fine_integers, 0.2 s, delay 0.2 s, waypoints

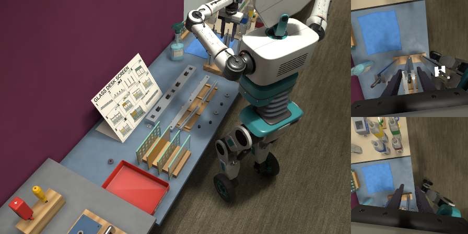R 440 -290 1118, 0 0 -100, -97 -25 0, 39. L 433 -30 1004, 0 1 -100, -86 -52 0, 52. Base. Camera -737 989 2108, 56 -31 -77, -50 -87 -1
43988,-29044,111803,-24854,19200,61,3886,43342,-2961,100356,-27324,15394,17,5212,0,0,0

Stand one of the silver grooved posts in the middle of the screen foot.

43991,-29047,111808,-24962,19116,-42,3886,43345,-2964,100365,-27366,15525,-42,0,-1,0,-7
